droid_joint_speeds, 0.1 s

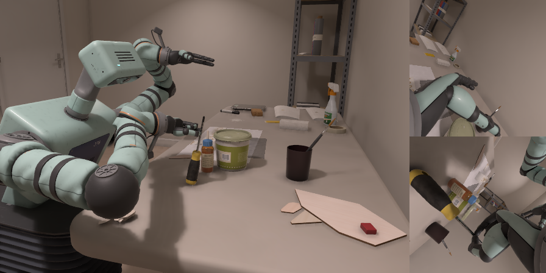R joints 112 45 -58 137 46 -83 15, 528 81 896, 96 20 -17, -21 98 0, 0, tips 15 30 90, 16 44 92, 5 38 54. L joints 46 106 57 138 -146 123 -66, 464 282 1087, 88 -46 -14, -44 -89 12, 81, tips 13 10 103, 18 -89 104, 3 -89 105. Torso joints 8. Camera 775 -768 1113, -26 93 -25, 96 28 1

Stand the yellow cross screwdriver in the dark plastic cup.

[-0.21, 0.27, 0.05, 0.10, -0.71, 0.97, -0.58, 1.00, 0.000, 0.000, 0.000, 0.000, 0.000, 0.000, 0.000, 0.000, 0.000, 0.00, 0.01, 0.00, 0.00, 0.00, 0.00, 0.01, 0.00, 0.000, 0.000, 0.000, 0.000, 0.000, 0.000, 0.000, 0.000, 0.000, 0.000]
